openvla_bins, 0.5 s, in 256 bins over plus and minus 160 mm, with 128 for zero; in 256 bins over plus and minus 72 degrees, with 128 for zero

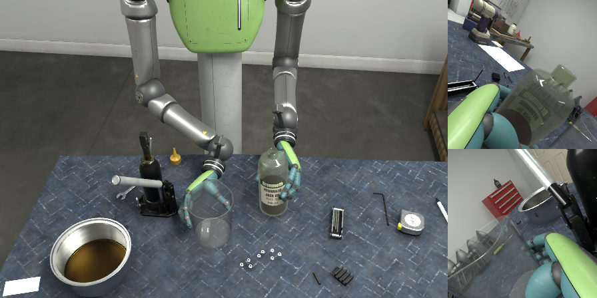R -45 182 1189, 31 84 -44, -95 23 -23, 96, tips 15 -19 120, 21 97 126, 4 94 126, -13 91 121, -28 89 109. L 122 96 1197, -65 73 -22, -70 -45 56, 72, tips 14 -7 124, 20 -100 126, 4 -88 125, -13 -92 121, -28 -93 108. Camera 1006, -2 -73 -69

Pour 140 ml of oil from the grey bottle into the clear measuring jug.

128 128 128 128 128 128 224 128 128 128 128 128 128 128 128 128 128 128 128 128 128 128 113 127 84 113 154 118 151 129 127 128 128 128 128 129 129 128 128 129 129 128 127 128
